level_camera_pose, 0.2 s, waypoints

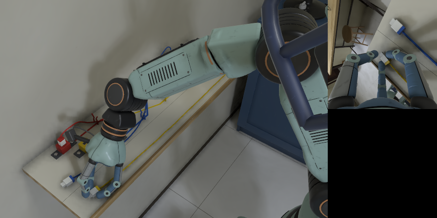R -168 710 441, -35 82 -45, 50 57 65, 22, tips 0 -20 146, 16 9 146, -17 8 146. Base. Camera 728, 0 70 71, 100 0 0
R458677360465582455550557565022t500500500i500500500m500500500 B500500500

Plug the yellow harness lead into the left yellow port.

R457678360465582455550557565025t500501500i502502501m500503500
